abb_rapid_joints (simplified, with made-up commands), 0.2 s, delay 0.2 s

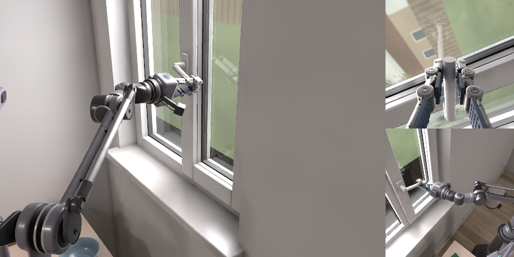R joints -44 13 71 -80 36 15, 552 342 1412, 98 15 -10, -16 38 -91, 16. Camera -29 -433 1699, 55 74 -40, 80 -60 0
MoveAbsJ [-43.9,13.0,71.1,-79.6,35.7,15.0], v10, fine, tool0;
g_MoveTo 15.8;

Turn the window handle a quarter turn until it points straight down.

MoveAbsJ [-44.7,12.7,79.8,-82.7,34.0,37.6], v200, fine, tool0;
g_MoveTo 0.1;
